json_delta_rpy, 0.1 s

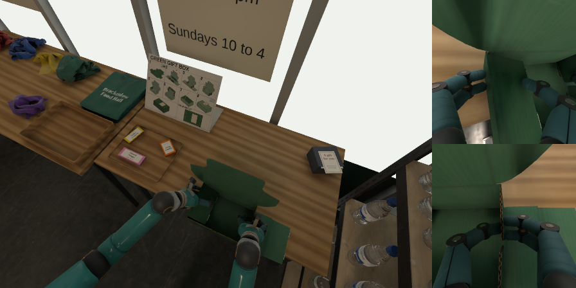R 579 -121 40, 66 5 -75, 6 -100 -1, 0, tips 0 -9 130, 12 6 130, -12 6 127. L 581 96 52, 59 -34 -73, -20 -94 27, 56, tips 0 37 134, 12 -36 135, -12 -36 135. Base. Camera 312 -70 904, 51 23 -83, 44 -90 2

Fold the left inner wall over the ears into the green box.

{"right": {"thumb": {"thumb_x": 0.0, "thumb_y": 0.9, "thumb_z": -1.3}, "index": {"index_x": 0.0, "index_y": -1.3, "index_z": -0.8}, "middle": {"middle_x": 0.0, "middle_y": -0.7, "middle_z": -1.1}}, "left": {"position": {"x": -2.5, "y": 0.5, "z": -3.3}, "rotation": {"roll": 1.0, "pitch": 0.7, "yaw": 0.8}, "grip": 0.42, "index": {"index_x": 0.0, "index_y": 2.4, "index_z": -2.5}, "middle": {"middle_x": 0.0, "middle_y": 2.7, "middle_z": -2.5}}}
